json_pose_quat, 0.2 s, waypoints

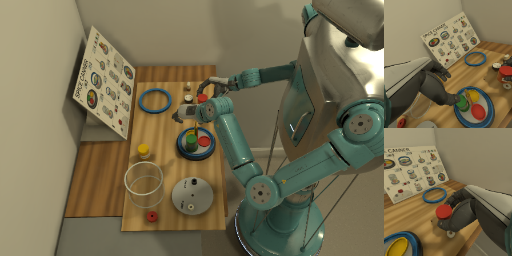R 410 -243 104, 62 34 -71, 49 -87 0, 36, tips 15 21 124, 24 72 125, 6 71 125. L 467 -53 200, -7 -32 -95, -96 27 -2, 52, tips 15 -13 125, 21 -80 125, 4 -80 125. Base. Camera 478 749 1180, -1 -62 -79, -100 3 -1
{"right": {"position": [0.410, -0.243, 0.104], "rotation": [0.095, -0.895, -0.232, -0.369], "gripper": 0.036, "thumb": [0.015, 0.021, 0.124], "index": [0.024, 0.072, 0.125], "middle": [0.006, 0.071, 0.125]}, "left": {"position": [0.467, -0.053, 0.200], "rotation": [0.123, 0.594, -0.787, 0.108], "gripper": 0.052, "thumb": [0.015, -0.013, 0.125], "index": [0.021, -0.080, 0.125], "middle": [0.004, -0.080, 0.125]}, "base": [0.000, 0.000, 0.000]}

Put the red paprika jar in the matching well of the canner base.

{"right": {"position": [0.410, -0.191, 0.104], "rotation": [0.096, -0.894, -0.233, -0.370], "gripper": 0.021, "thumb": [0.016, 0.036, 0.121], "index": [0.023, 0.063, 0.123], "middle": [0.006, 0.064, 0.123]}, "left": {"index": [0.021, -0.081, 0.125], "middle": [0.004, -0.081, 0.125]}}
